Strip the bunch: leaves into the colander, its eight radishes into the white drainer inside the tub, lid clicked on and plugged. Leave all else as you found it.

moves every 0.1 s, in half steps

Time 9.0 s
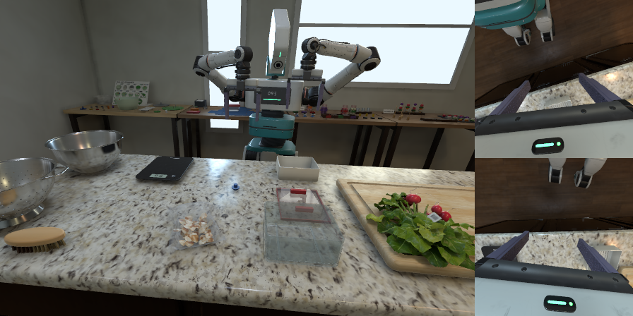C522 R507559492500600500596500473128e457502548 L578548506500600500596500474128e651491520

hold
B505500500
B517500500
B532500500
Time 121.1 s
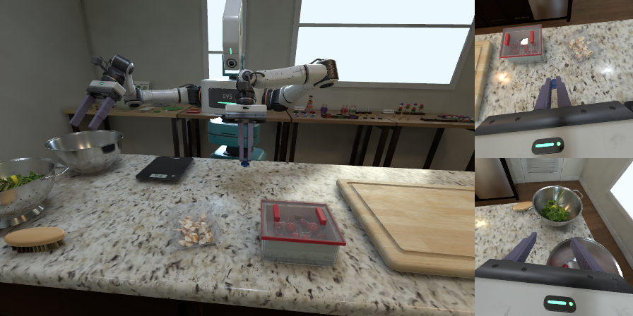C522 R372552425469571436410500544090e371540529 L509569396500582443400500501012e580508457

L550492410e518518498
L552500408e513520496
L550500408e505518495
L550500410e497518492
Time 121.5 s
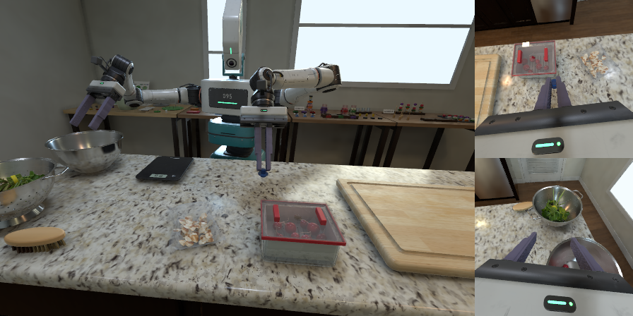C522 R372552424469571436410500544090e371540529 L520568376500582443400500501012e583512456

L550500410e489518489
L550500410e482518486
L548502411e472520482
L540510422e472522484
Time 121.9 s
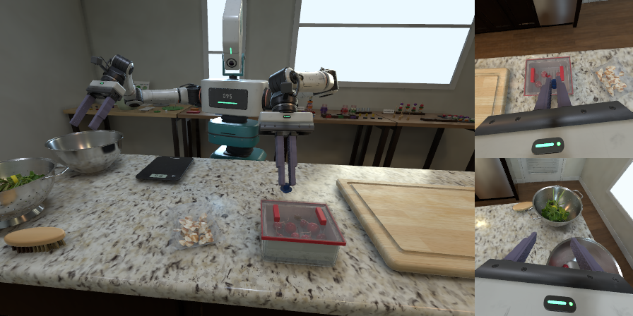C522 R372552424469571436410500544090e371540529 L532568356500582443400500500012e578516453

L530518439498500502500e474522485
L519528464
L506532487
L501520496
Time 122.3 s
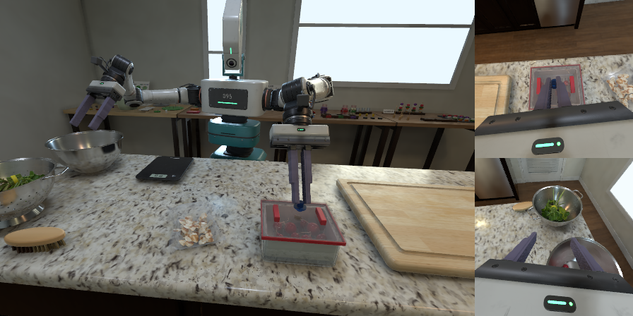C522 R372552424469571437410500544090e371540529 L536574347499582442400500501012e575521450

L500506500
hold
hold
L498508502
L498516502
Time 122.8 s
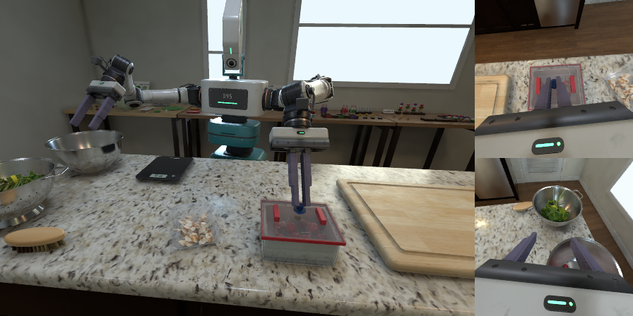C522 R372552424469571437410500544090e371540529 L536575347499582442400499500012e575521450

L500520502
L500520500
L500520500
L500524502
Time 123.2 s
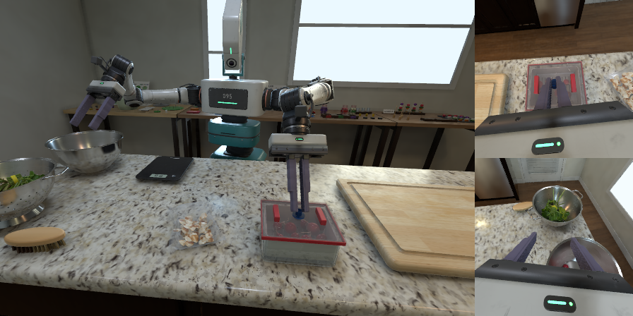C522 R372552425469571436410500544090e371540529 L536579347499581442400499500012e576523450

L500536502
L500546500
L502552500
L502558502
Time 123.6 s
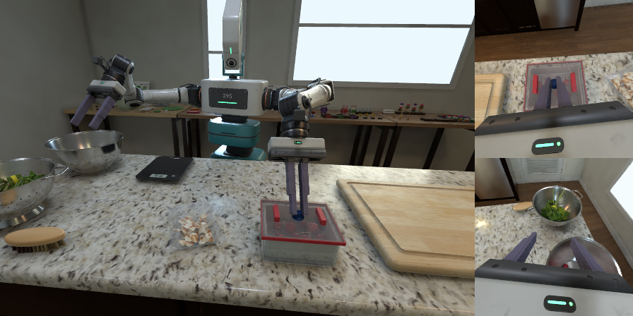C522 R372551425469570436410500544090e371540529 L536581347499580440400499500013e577524450

L502558502
hold
hold
L502540502
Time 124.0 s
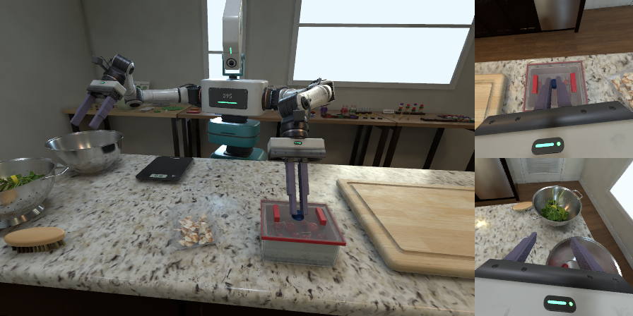C522 R372552425469570436410501544090e371540529 L536581347499579439400499500013e577524450

L502522502
L502510502
L502500502e488490497
L500492500
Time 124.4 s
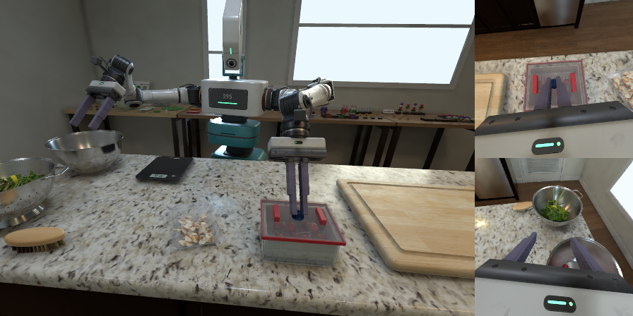C522 R372552424469571437410500544090e371540529 L536581347499582442400500501013e576523450

L500488500
L500488500500500500500
hold
L498494500
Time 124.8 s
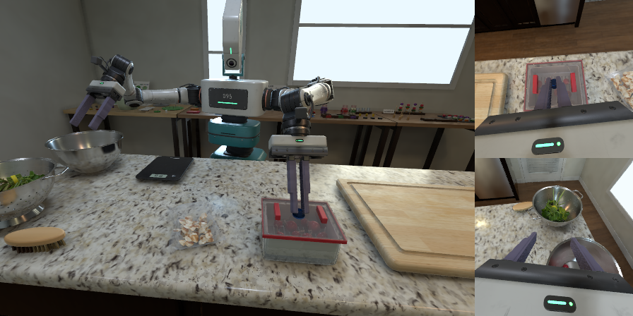C522 R372552424469571437410500544090e371540529 L536580347499582443400500500013e575523450

hold
hold
L500502502
L500506502
L500508502
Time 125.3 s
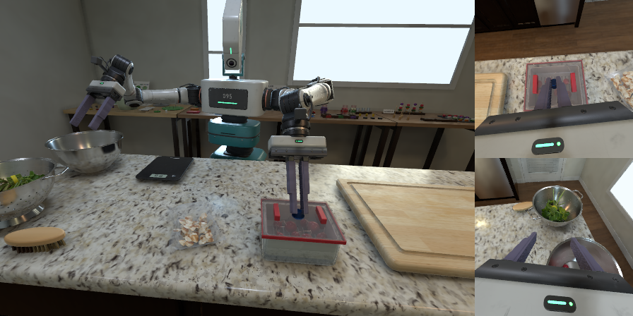C522 R372552424469571437410500544090e371540529 L536580347499582443400500500013e575523450

L498506500500500500527
L500500500
L500496500
L500496500
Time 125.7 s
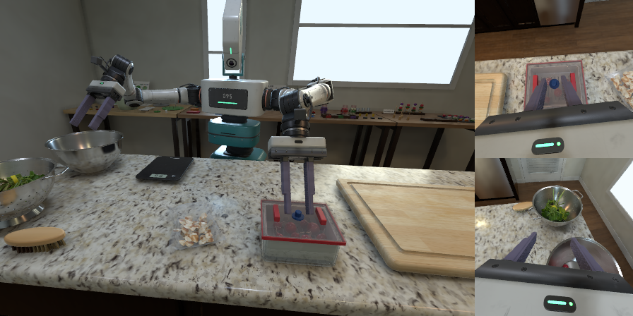C522 R372552424469571437410500544090e371540529 L536580347499582443400500500040e575523450

hold
L500496502
L500492502
L502480502
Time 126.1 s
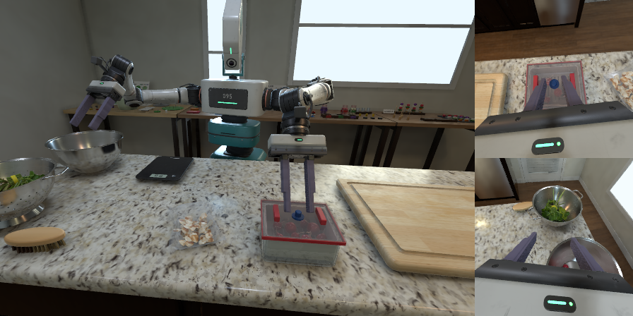C522 R372552424469571437410500544090e371540529 L536579347499582443400500500040e575522450

L501468506
L500454528
L501446555
L503448573e553464531
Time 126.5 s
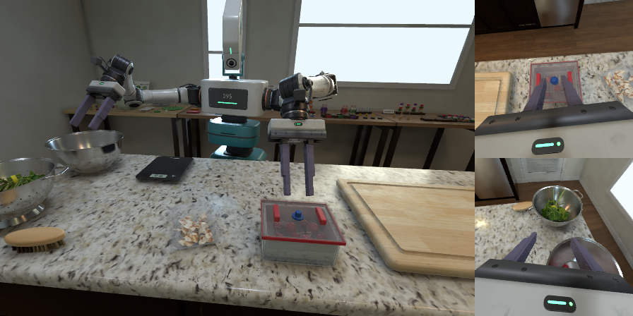C522 R372552424469571437410500544090e371540529 L536569354499582443400500501040e581518453

L502456583e556470535
L501464585e552478535
L502466579e544482532
L502474561
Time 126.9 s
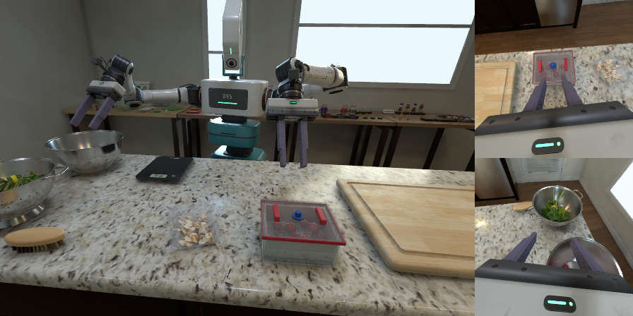C522 R372552424469571437410500544090e371540529 L536560372499581442400499501040e592512461

L501484542
L499494520
L499498506
hold
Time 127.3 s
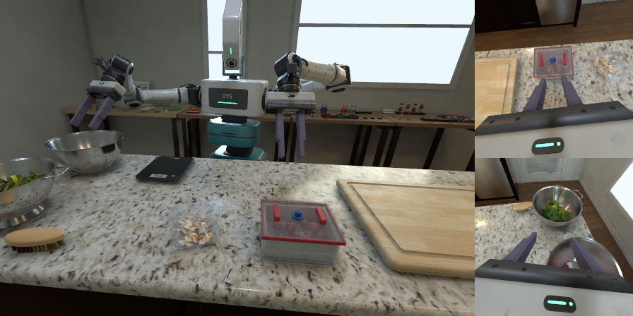C522 R372552424469571437410500544090e371540529 L536558377499582443400500500040e595511463

hold
hold
hold
hold
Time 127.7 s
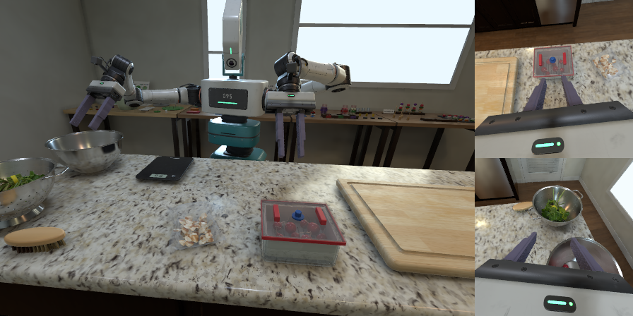C522 R372552424469571437410500544090e371540529 L536558377499582443400500500040e595511462

hold
hold
hold
hold
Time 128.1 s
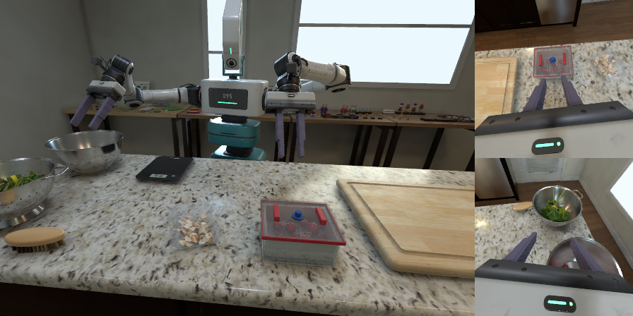C522 R372552424469571437410500544090e371540529 L536558377499582443400500500040e595511462

done
